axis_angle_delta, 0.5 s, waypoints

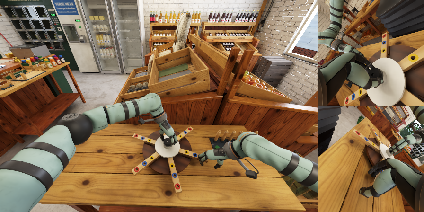R 388 -218 891, 0 0 -100, 31 95 0, 42, tips 13 12 105, 17 67 106, 4 67 105. L 477 -36 934, 0 -2 -100, 64 77 -1, 29, tips 19 -18 104, 17 -60 105, 2 -59 105. Base. Head 1 32. Camera 135 -2 1412, 79 1 -61, 1 -100 0

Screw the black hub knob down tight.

right position: 0.1 0.0 0.0; rotation: -0.47 0.03 -0.88 0.2; gripper: 3.9; thumb: 0.0 0.4 0.0; index: 0.0 -0.3 -0.1; middle: 0.0 -0.1 0.0
left position: 0.0 0.1 0.0; rotation: 0.10 0.03 0.99 1.4; gripper: 1.4; thumb: -0.5 -0.9 -0.2; index: 0.0 0.6 -0.1; middle: 0.1 0.3 -0.1
base: 0.0 0.1 0.0
head: 0.3 -0.1
